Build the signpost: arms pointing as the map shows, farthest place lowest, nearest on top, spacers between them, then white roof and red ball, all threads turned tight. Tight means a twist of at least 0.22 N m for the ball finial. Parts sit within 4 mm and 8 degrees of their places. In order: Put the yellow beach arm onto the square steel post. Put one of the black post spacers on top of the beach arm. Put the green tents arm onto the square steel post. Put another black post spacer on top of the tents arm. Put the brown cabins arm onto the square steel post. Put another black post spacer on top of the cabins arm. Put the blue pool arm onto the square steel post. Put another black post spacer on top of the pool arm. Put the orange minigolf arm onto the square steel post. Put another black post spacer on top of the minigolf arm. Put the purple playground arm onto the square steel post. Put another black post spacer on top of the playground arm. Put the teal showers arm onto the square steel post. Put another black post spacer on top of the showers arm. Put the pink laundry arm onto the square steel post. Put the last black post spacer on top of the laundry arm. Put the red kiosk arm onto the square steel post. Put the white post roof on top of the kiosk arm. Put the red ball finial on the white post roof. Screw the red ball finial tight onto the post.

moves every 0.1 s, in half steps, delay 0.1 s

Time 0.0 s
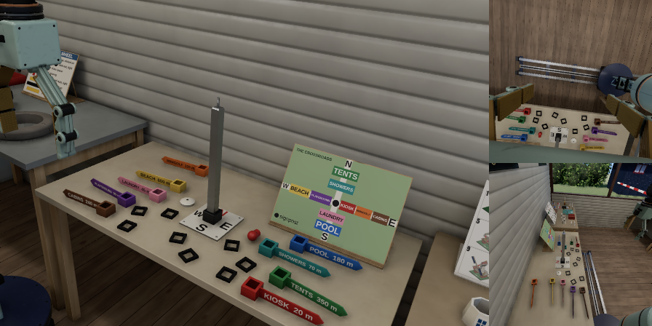C526 R405589431500600500415500553176e333429487

hold
R500502502500504500500
R500504508500508500500
R501510514502516498500
R503514522502526498500
R503518526502532498500
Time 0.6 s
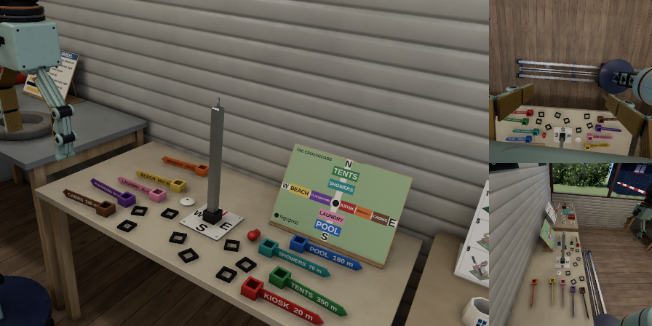C526 R405591434501600501423500563176e333429488

R502520530500536498500
R501520528500538496500
R501518528500536496500
R501518528500536496500
R502520530500536496500
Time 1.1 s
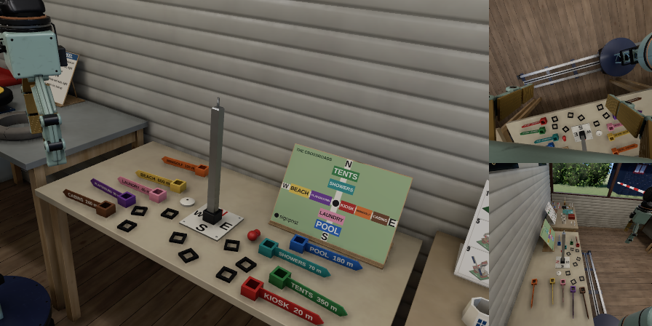C526 R405596442504600500449502586176e334428490

R503518528498536496500
R501518526498536496500
R501518528498536496500
R501520528498536498500
R501518528498536498500
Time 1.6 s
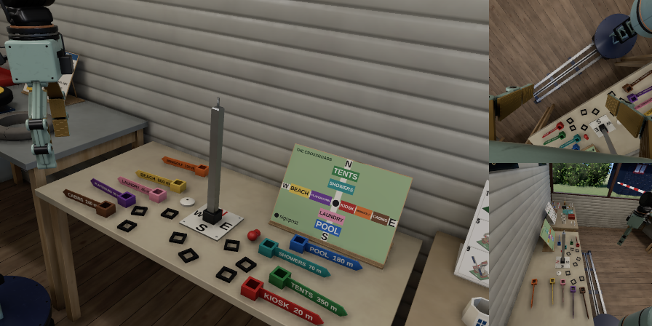C526 R406601449506600495483506598176e335428494

R501520528498536498500
R501518526498538498500
R503520528498536498500
R501520528496536500500
R501520526496536500500
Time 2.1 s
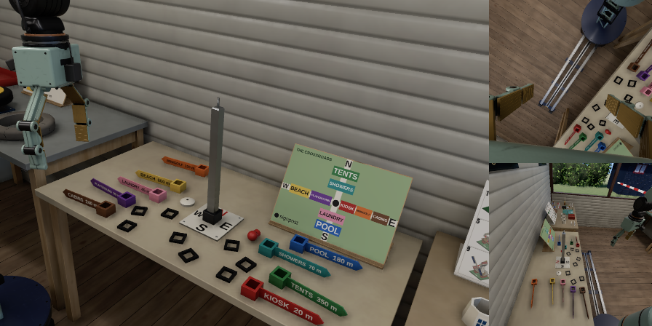C526 R406607457505599490518509598176e339428498

R501520528498536500500
R501520528498536500500
R501520526496536500500
R501520528496536500500
R499518528496538500500
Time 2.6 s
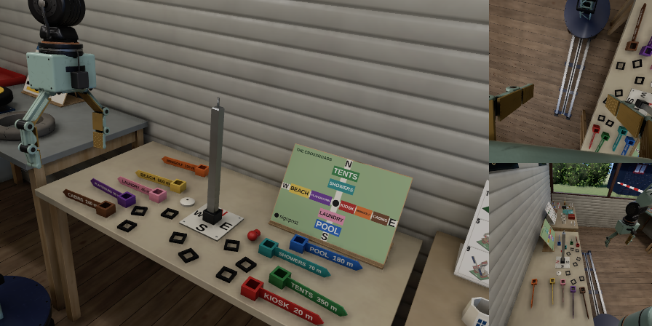C526 R406612464501599485551512585176e345430502

R501520528498538500500
R501520528498536502500
R501522526498536502500
R499520528498536502500
R499520528498536502500
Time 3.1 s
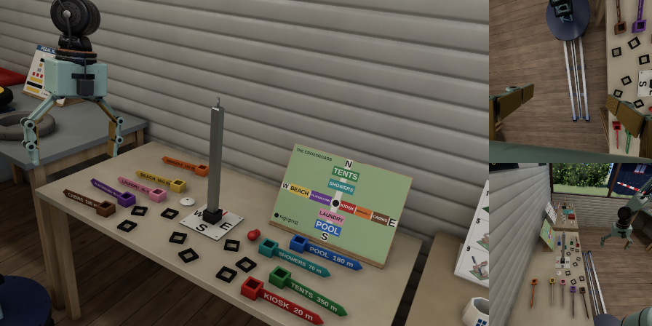C526 R406618472494598483577515562176e353433506

R501522528498536502500
R501522528498536502500
R499522528498538502500
R499522528498538502500
R501522528498536504500
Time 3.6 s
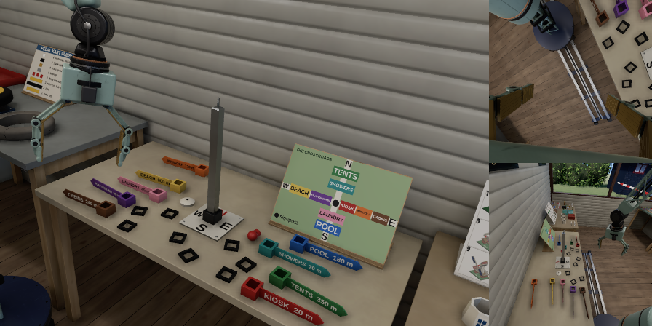C526 R406624480486598483594519530176e362438509

R501520528500536504500
R498522530500536502500
R499524528500536502500
R499524528500536502500
R499524528500536502500
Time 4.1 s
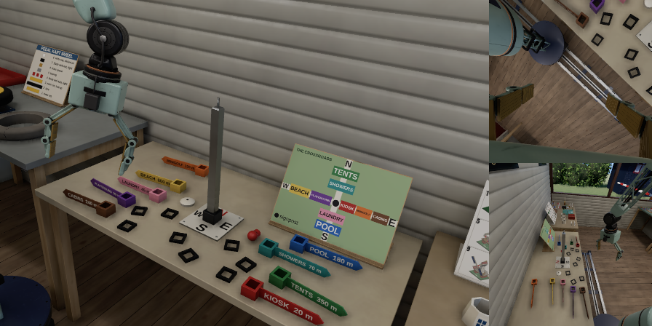C526 R406630487478597487598521495176e370444510

R498522530500536502500
R498522530500536502500
R498524530500536502500
R498524530500538502500
R498524530500538502500
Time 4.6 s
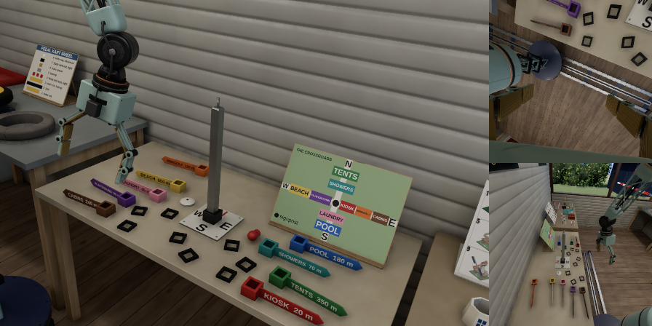C526 R405636496473596494589523461176e377449511

R499526528500536502500
R498524530500536502500
R498526530502536502500
R498526530502536502500
R496524530500538502500
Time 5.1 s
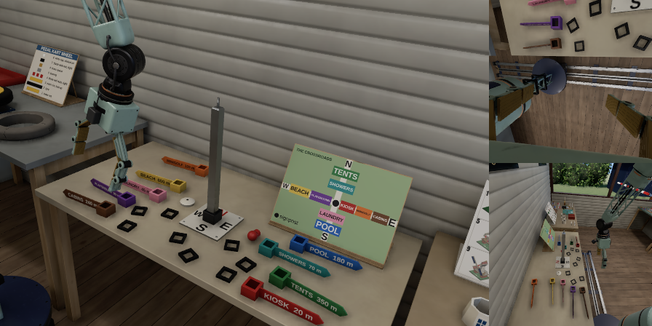C526 R405643504469595503570524433176e384455511

R496524532500538500500
R498526532500536500500
R498524530500536502500
R498524530500538502500
R496526530500538502500
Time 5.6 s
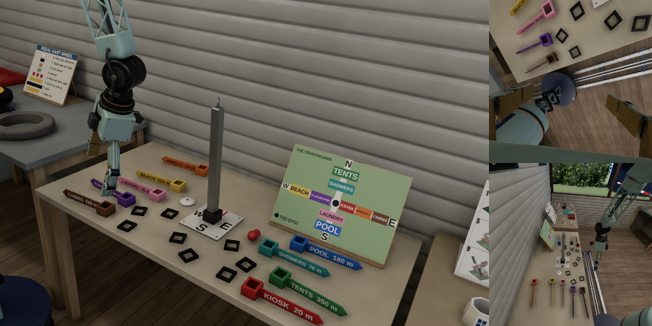C526 R404650512470595511541523412176e389459510

R496526530500536502500
R498526530500536502500
R498524530500538502500
R498524530500538504500
R498524530500536504500
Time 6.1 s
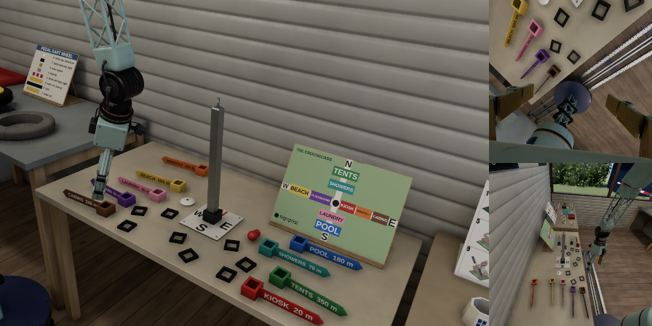C526 R404657520472594520507522403176e394464510

R498526530500536504500
R498524530500536504500
R499524528498538504500
R499524528498538504500
R499524528500536504500
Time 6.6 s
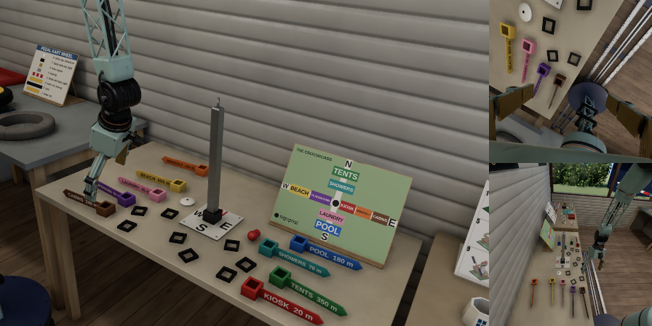C526 R403664528476593526471519406176e398469511

R499524528500536504500
R499522528500536506500
R501520528500536506500
R501522528502536506500
R499522528502536506500
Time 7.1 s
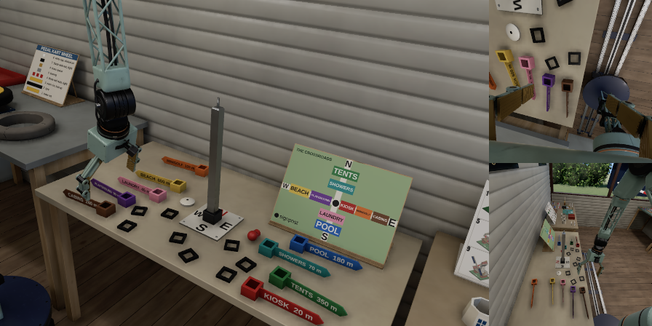C526 R403670536480592533440515421176e403475511

R501522526502536506500
R501520526502536506500
R499516520502528504500
hold
R500500502502502500500
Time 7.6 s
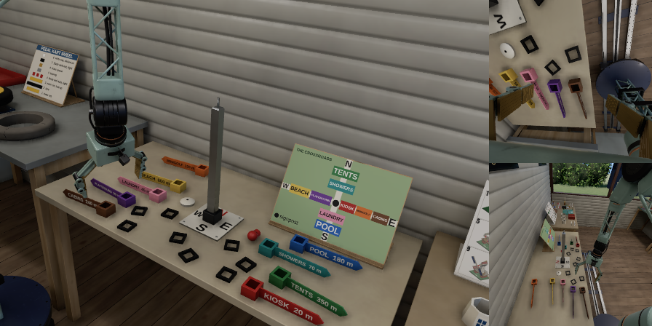C526 R403675542485591537421511440176e407480512

hold
hold
R500500502500502500500
R501508510502514502500
R501518522502528506500
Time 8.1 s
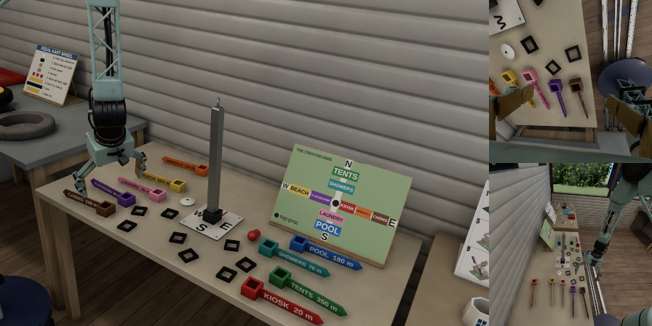C526 R403675543485591539418511444176e407481511

R501522526504536508500
R501522528504538508500
R501520526506538506500
R501520528506536506500
R501520526506536506500
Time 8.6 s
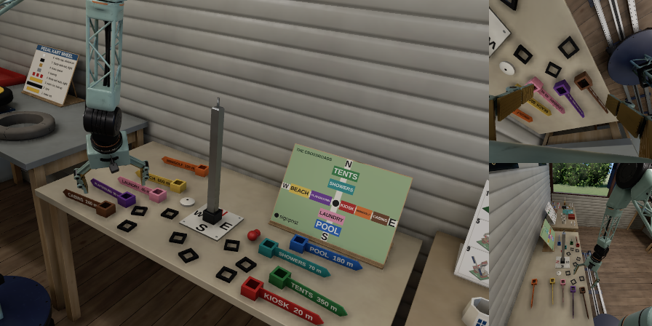C526 R403681550493589545403505475176e412488512

R503520526508536506500
R503520526508536504500
R503520526508536502500
R503518526506532502500
R501516520506526502500
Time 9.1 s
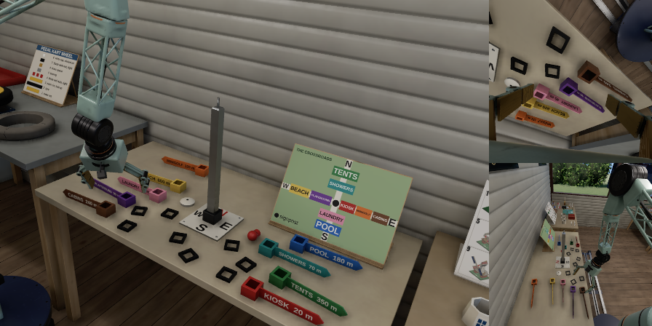C526 R404687558504586551400500508176e418497513

R501510514504516500500
R500506508502510498500
R500504504
hold
hold
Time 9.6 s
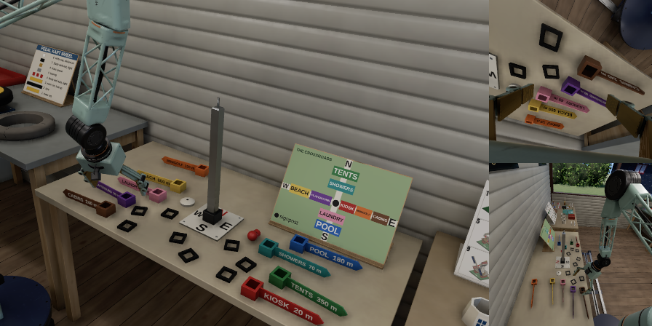C526 R404689560509585551402500517176e420501513

hold
R496502494500496500500
R493504488500488500500
R495504476498478500500
R496506466496470498500
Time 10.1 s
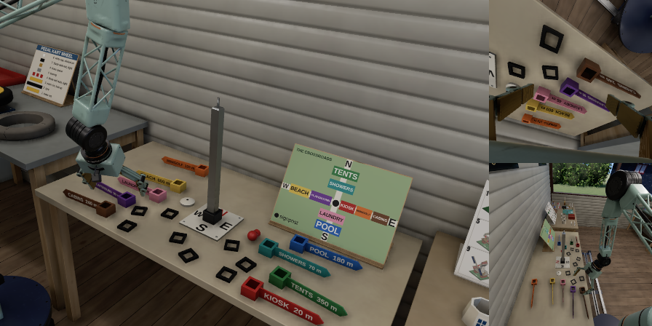C526 R403689557505586552400501508176e419501510

R500504462496464498500
R506504462494462498500
R512502463492462496500
R512502465492464494500
R514500467494464494500
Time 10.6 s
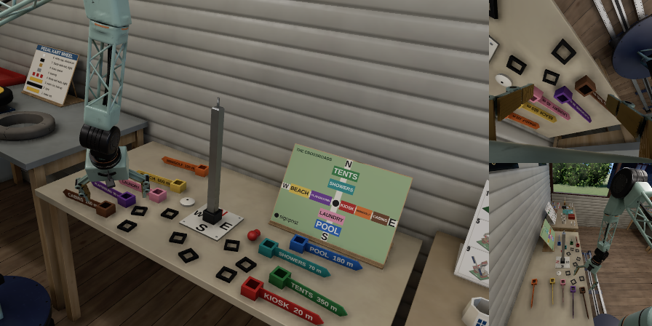C526 R405690547492588547404505474176e417498506

R518500467494464494500
R522498467494462494500
R522498469494462494500
R523496471494464492500
R523496471494464492500
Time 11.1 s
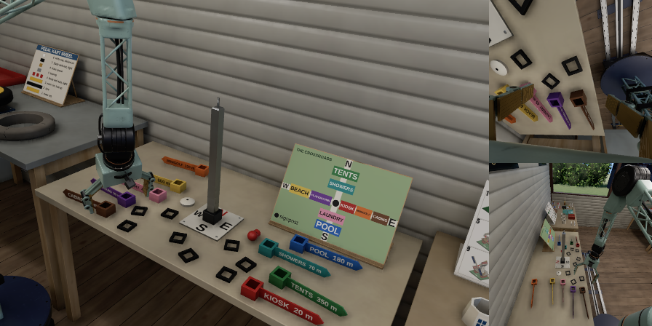C526 R410689538482590540419510442176e416496506

R523496471496464492500
R525496471498464492500
R530494469498464492500
R529494471498462492500
R529494473498462492500
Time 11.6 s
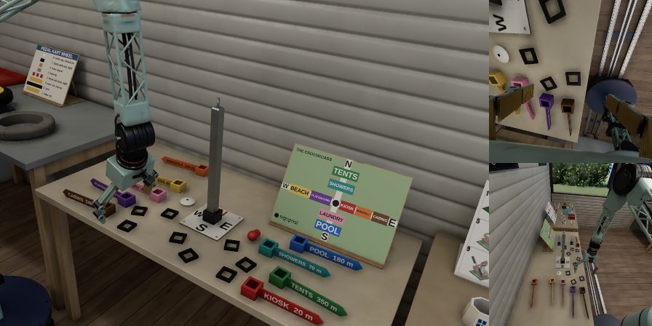C526 R418688530477592532446515417176e415494507

R531494472498464494500
R531492472500464494500
R533492474500464494500
R535490474500462494500
R535490474500462494500
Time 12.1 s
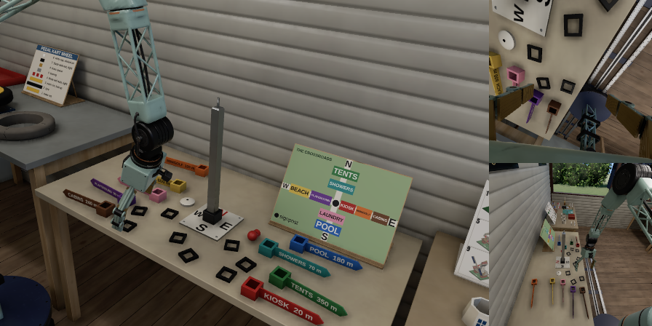C526 R427685522472593524479519404176e415494508

R535490474502464494500
R537490474502464494500
R539490476502462496500
R539490476502462496500
R541488476502464496500
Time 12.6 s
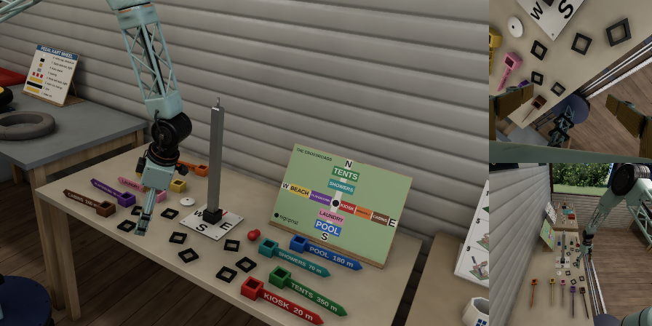C526 R437683515469594517515522404176e416495509

R543486476502464496500
R543486478502462498500
R545486476502462498500
R545486476500464498500
R545486478500462498500
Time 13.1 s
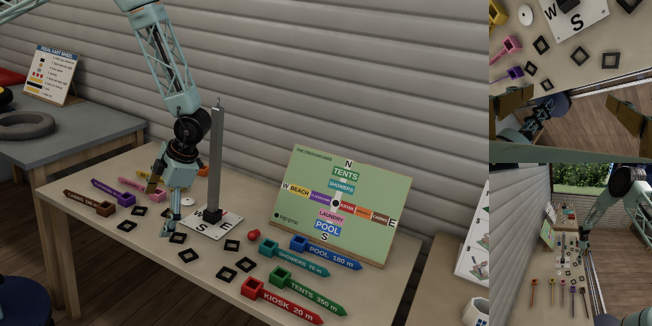C526 R449678509466594508548525416176e418498510

R547486478502462498500
R547486478502462498500
R547486478500464498500
R547486478500462498500
R547484478500462500500
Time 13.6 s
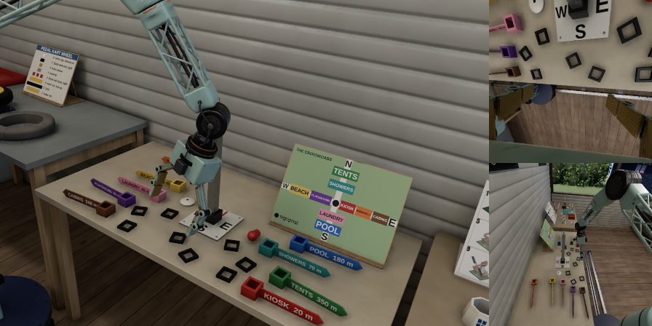C526 R462674503466594499575527440176e420501513

R549484478500462500500
R551484481498462498500
R549484480498462498500
R549484480498462498500
R549486480498462500500
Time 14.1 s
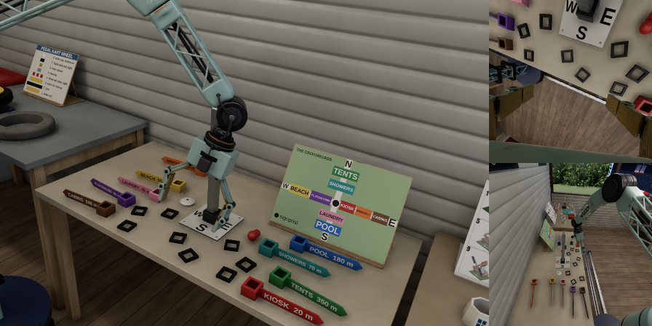C526 R476670497468594487592527471176e422504516

R549486480498462500500
R551486483498462498500
R551484483498462498500
R551482483496462498500
R551484483496462496500
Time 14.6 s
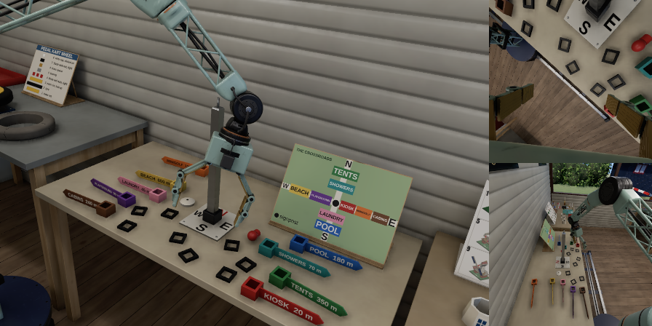C526 R489665492474594477596528505176e424507519

R549486482498462496500
R551486483498462496500
R551486483496462496500
R549486482496462496500
R549486484496462496500
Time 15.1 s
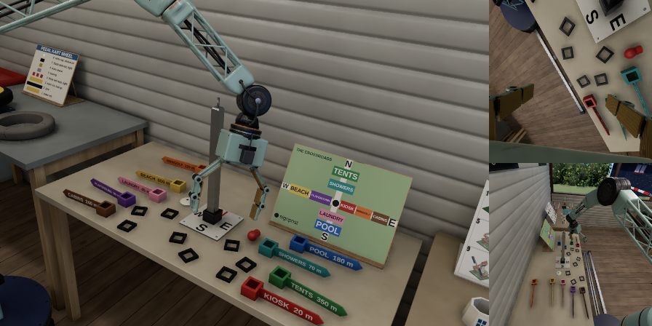C526 R503661487486594468588527538176e424508521

R547488484498462496500
R547488484498462494500
R547488484498462494500
R547488486498462494500
R545490486498462492500
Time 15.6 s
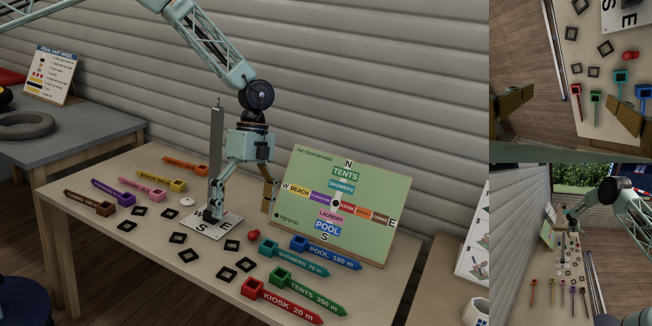C526 R516658483500594465570525567176e423506520

R543490484498462492500
R543490486500462492500
R543492488500462492500
R541492488500462492500
R539494490503462490500
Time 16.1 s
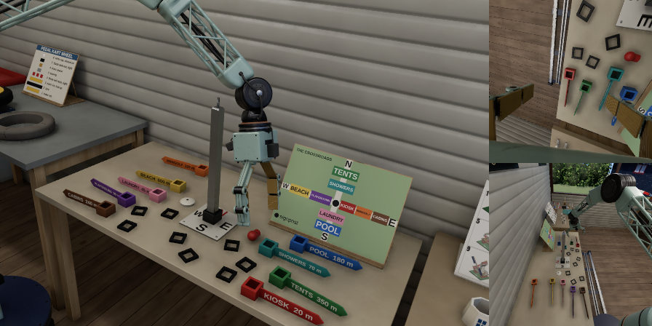C526 R528656480517593468542523588176e421503516

R537496488503462490500
R535498488503464490500
R536500492505464490500
R532500492506464492500
R526500491506466492500
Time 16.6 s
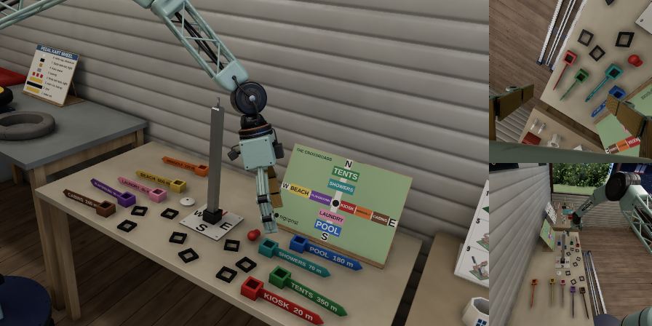C526 R537655477532592479511519598176e420502509

R524502493507468490500
R520504495506470492500
R516504493506474492500
R510502497504486494500
hold
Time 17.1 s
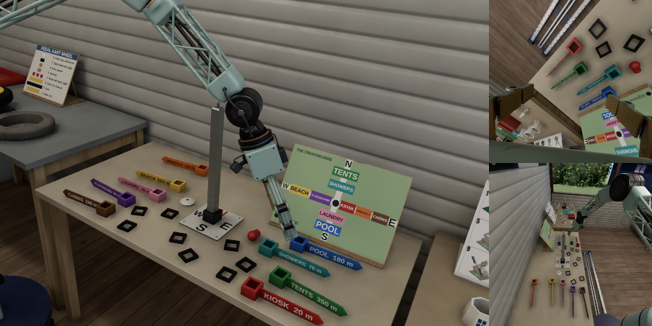C526 R542656475541591491488515598176e419503502

hold
hold
hold
hold
R506504498502490498500
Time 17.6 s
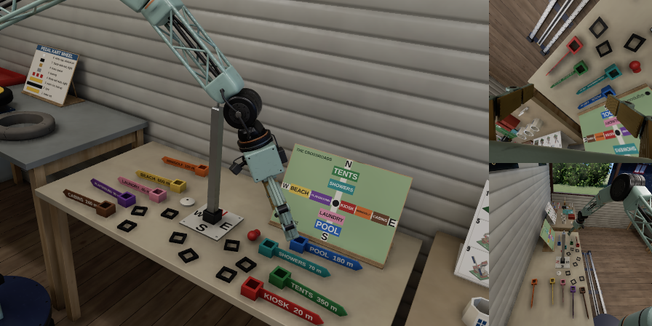C526 R542656476541591491488515598176e419503502

R512506497504480498500
R514508495506476496500
R516506499506474494500
R514506497508472494500
R514508497508470494500
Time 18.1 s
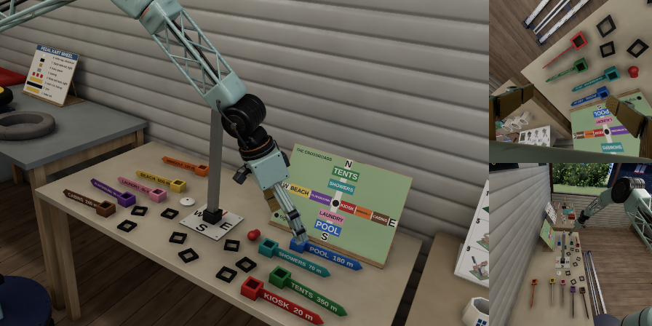C526 R546658475544590504468512594176e419508494

R514512499510468495500
R514516499512464493500
R512518499512462493500
R506520500514462495500
R504524502514462495500
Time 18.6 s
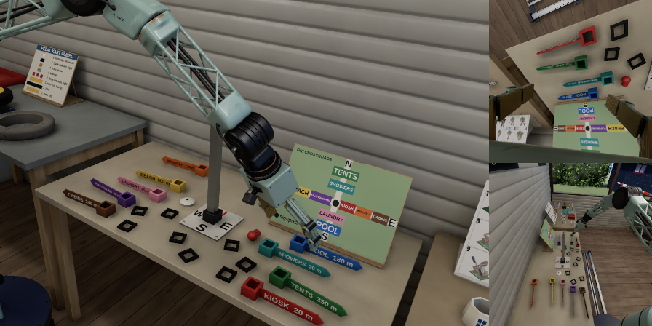C526 R549662475542587526439506579176e421520483

R500530502514462495500
R494534506514464497500
R488536507512464497500
R484538507510468497500
R482534507508474498500
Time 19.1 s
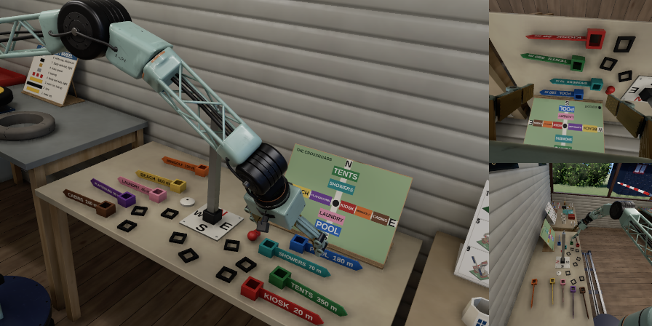C526 R547671476531583546416501555176e424542474

R484526507506482498500
R490518507504490500500
R494510504502496500500
hold
hold
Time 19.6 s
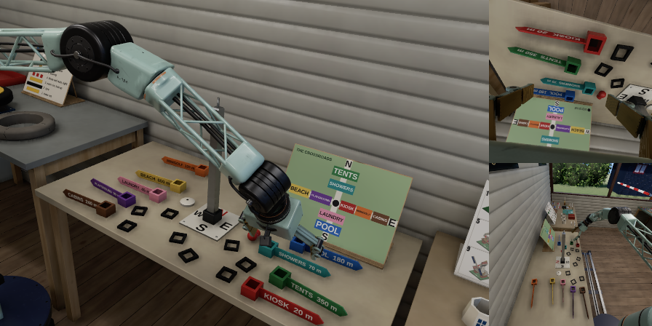C526 R544675477527582551411500546176e425549472

hold
R492500504498504502460
R480498507496508502460
R461496516494518506460
R445496521492526510460
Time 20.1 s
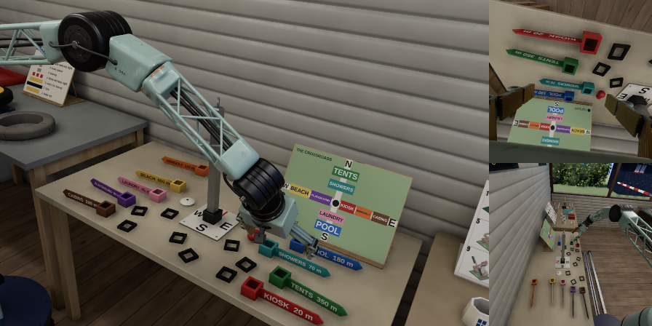C526 R540675479529583548415499553160e424538474

R436496529489530515460
R436494529487530517460
R438496531489530521460
R438496533491530522460
R440498533493530524463
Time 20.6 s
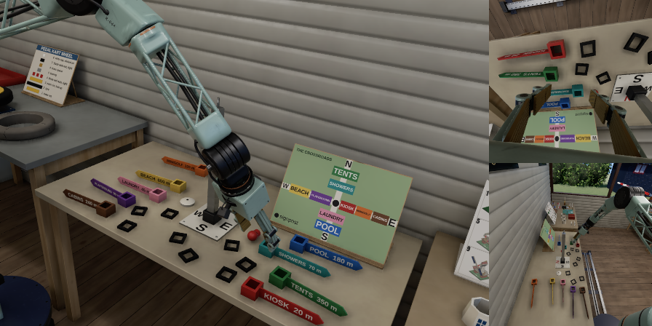C526 R522674487530590532435495576088e419513485

R442498533495530524500
R444498531497530524500
R444498531497530524500
R444496533499530522500
R442498533499532522500
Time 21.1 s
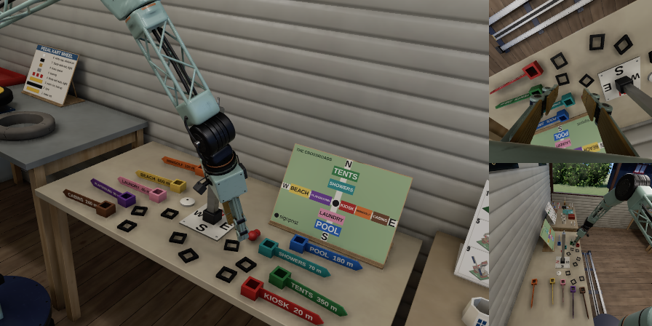C526 R507673495522595522462488592066e416501495

R442498531501532522500
R442496533503530522500
R442498531505532522500
R440496531505532522500
R438496531507532522500
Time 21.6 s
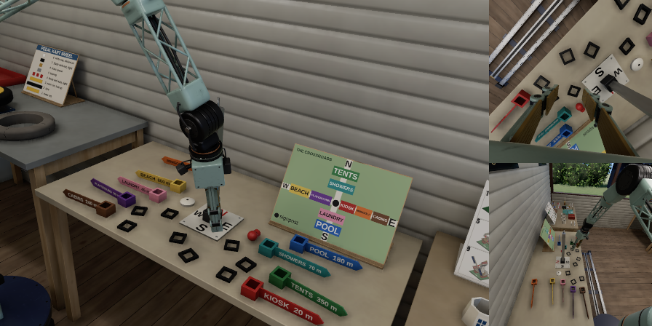C526 R490672504512597519495481598066e414494502

R438496533507532520500
R436496531507532518500
R436496533509532518500
R436496533509532518500
R438496535509532518500
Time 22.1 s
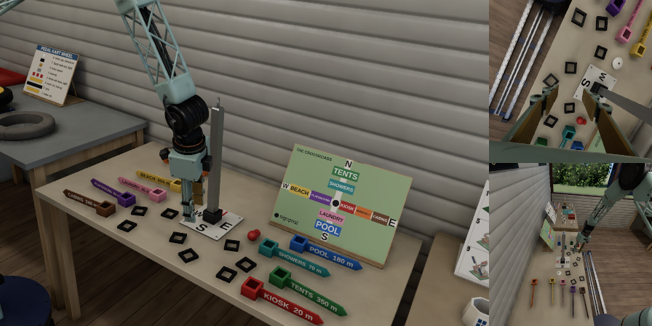C526 R473671513504597524528476593066e411487505

R442496539509532516500
R446498539507534516500
R450500544507534516500
R453502550507534516500
R459504552507532516500
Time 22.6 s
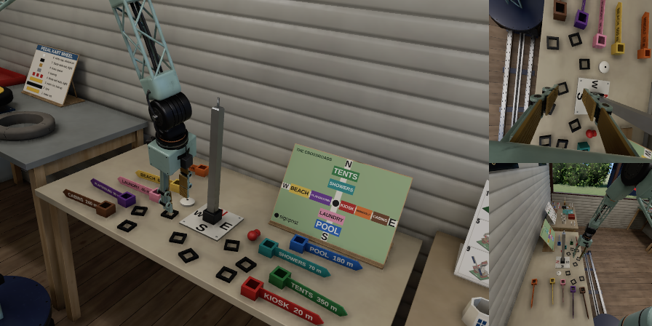C526 R458671524500596529560477577066e408483508

R465506554509532516500
R469506555509532514500
R473508557509534514500
R477508561509534514500
R481510561509534512500
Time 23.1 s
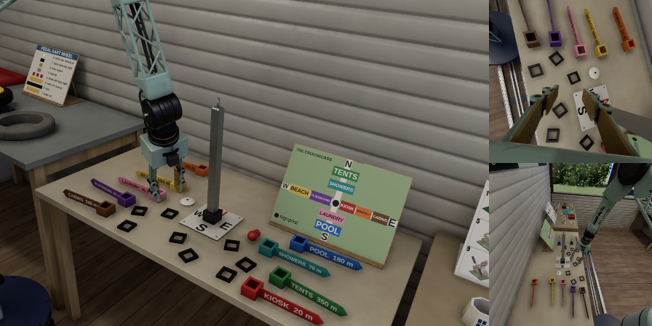C526 R450673539498593535583482552066e410483515

R483512563509532510500
R487512563511532511500
R489512564513534511500
R489512564513534511500
R491516566514534509500
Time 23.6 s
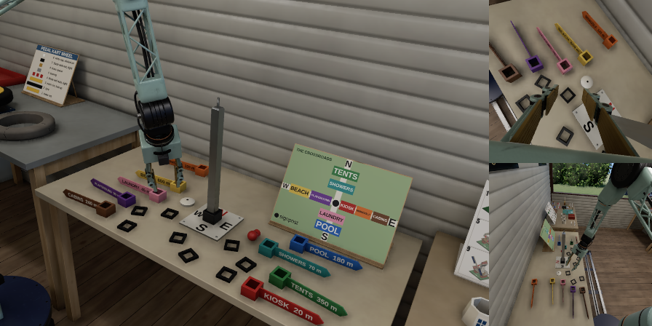C526 R446676557501590544597489522066e412486522

R493518566514534509500
R493516566516534507500
R493516566516534505500
R497520566516534503500
R499522566516534503500
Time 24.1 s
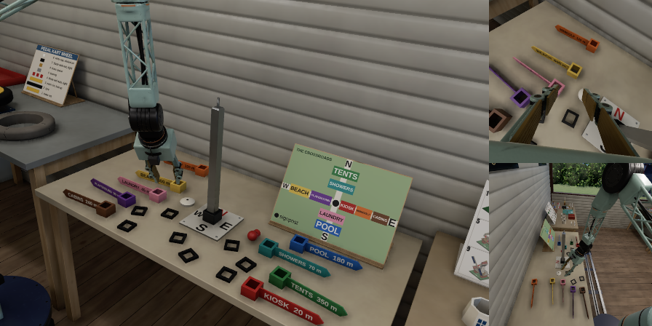C526 R444681575511585552599495488066e416493531

R499524564516534503500
R499526560516532501500
R501530550516528499500
R504528538512524499500
R505522524508516498500
